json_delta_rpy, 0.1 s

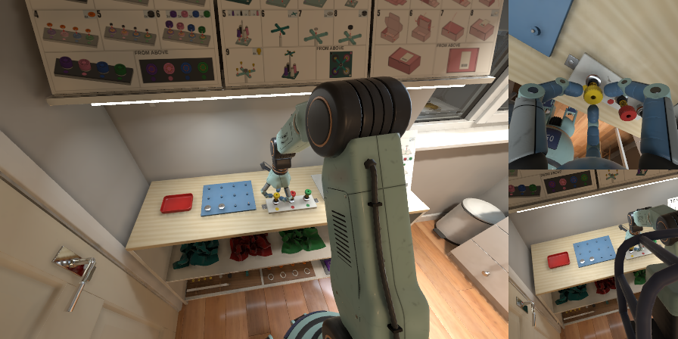R 457 -121 68, 0 0 -100, -22 -97 0, 34, tips 0 -25 133, 22 13 132, -22 12 133. Base. Head -25 42. Camera 48 175 666, 67 -31 -67, -42 -91 0

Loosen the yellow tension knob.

{"arm": {"position": {"x": 0.1, "y": 0.1, "z": -0.4}}}
